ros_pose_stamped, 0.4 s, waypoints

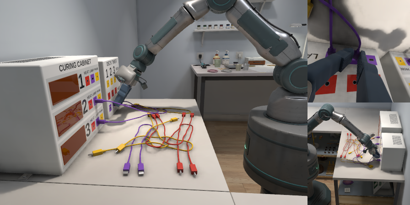R 713 235 53, 38 40 -83, -40 89 24, 13. Base. Camera 164 904 314, 45 -84 -30, -88 -47 -3
pose: {position: {x: 0.7133, y: 0.2352, z: 0.0526}, orientation: {x: -0.169, y: 0.943, z: 0.168, w: 0.234}}
gripper: {position: 0.0133}
base: {forward: 0.0000, left: 0.0000, turn_left: 0.000}

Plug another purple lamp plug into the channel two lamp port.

pose: {position: {x: 0.7133, y: 0.2352, z: 0.0546}, orientation: {x: -0.167, y: 0.942, z: 0.168, w: 0.239}}
gripper: {position: 0.0283}
base: {forward: -0.0002, left: -0.0001, turn_left: 0.000}
